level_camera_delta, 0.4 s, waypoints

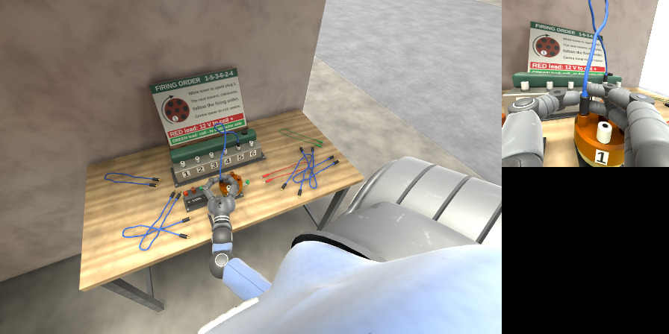R -129 769 589, -9 -9 99, 100 -1 9, 7, tips 0 -18 159, 15 9 161, -15 15 160. Base. Head -38 50. Camera 900, 0 76 64, 100 0 0

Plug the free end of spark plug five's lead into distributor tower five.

R499500501486511501512t500496500i500512499m500505500 B500500500
